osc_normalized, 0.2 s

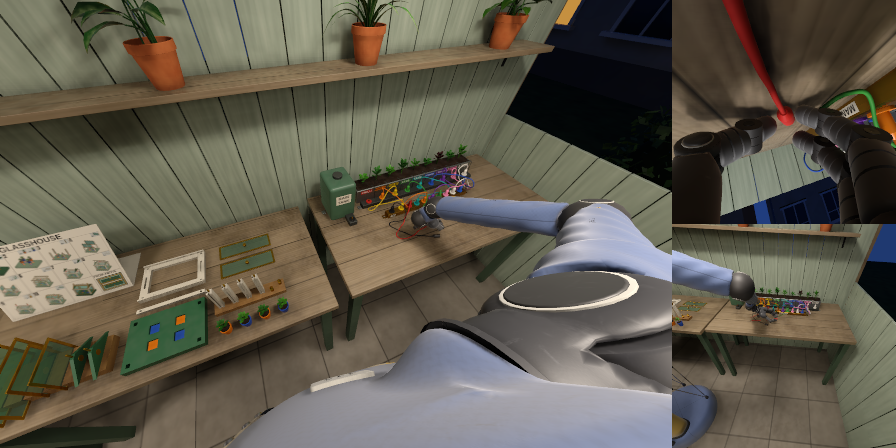R 657 -846 864, 24 -78 -57, 94 6 33, 17, tips 0 -19 175, 15 21 178, -15 21 178. Base. Camera 125 -40 1734, 61 -26 -75, -40 -92 0

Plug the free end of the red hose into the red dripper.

[0.003, 0.001, -0.003, 0.000, 0.000, 0.000, 0.82, 0.000, 0.030, -0.002, 0.000, -0.031, 0.001, 0.000, -0.028, -0.003, 0.000, 0.000, 0.000]
